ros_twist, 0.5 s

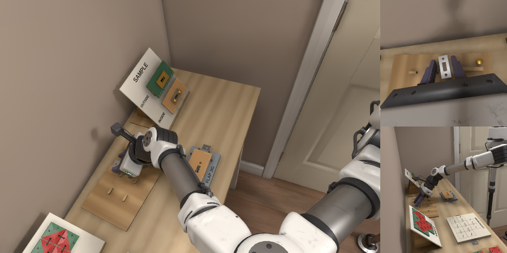R 852 42 22, 68 -1 -73, -1 -100 0, 36. Camera 521 345 715, 19 -55 -81, -97 -24 -6

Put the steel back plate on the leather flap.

twist: {linear: {x: 0.000, y: 0.000, z: 0.004}, angular: {x: 0.00, y: 0.00, z: 0.00}}
gripper: {position: 0.018}
